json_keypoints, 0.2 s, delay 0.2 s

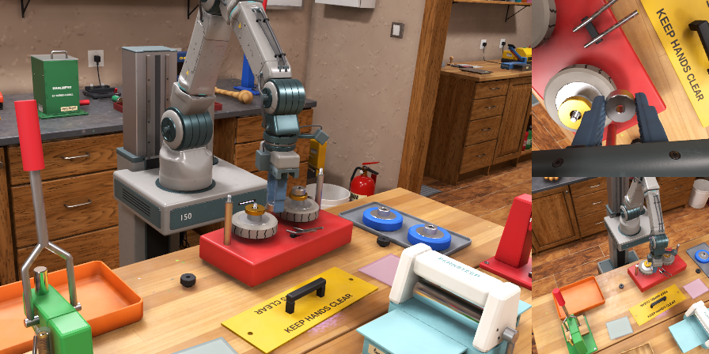R 502 -58 158, 0 0 -100, 94 -34 0, 30. Base. Camera 1319 -788 599, -72 61 -33, 63 77 7
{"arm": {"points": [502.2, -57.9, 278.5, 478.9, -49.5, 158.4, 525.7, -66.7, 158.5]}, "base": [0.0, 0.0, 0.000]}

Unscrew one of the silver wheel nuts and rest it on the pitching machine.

{"arm": {"points": [513.0, -57.0, 250.6, 506.0, -50.7, 130.5, 522.3, -63.6, 130.7]}}
